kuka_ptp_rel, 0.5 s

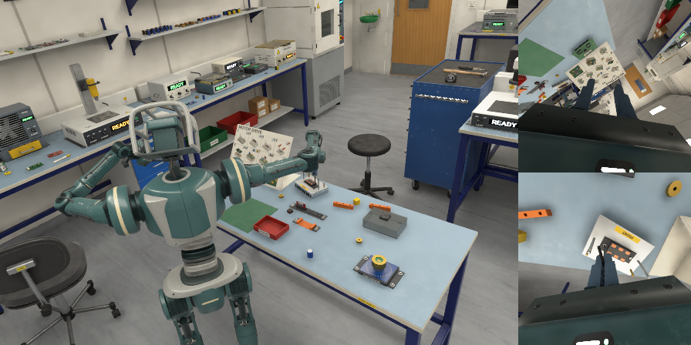R joints 43 84 -47 60 88 -85 13, 351 -684 903, 0 0 -100, 62 78 0, 3. L joints 78 46 -58 115 80 -59 -37, 501 54 1140, 49 -68 -55, 76 3 65, 36. Torso joints 389. Base. Camera -1157 7 1883, 84 -22 -50, -32 -94 -12

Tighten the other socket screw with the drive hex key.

R: PTP_REL {A1 -0.41, A2 -0.07, A3 -0.15, A4 -0.09, A5 0.20, A6 0.51, A7 1.94}
R: GRIP(0.4)
L: PTP_REL {A1 0.02, A2 -0.05, A3 -0.02, A4 -0.04, A5 -0.02, A6 -0.02, A7 0.01}
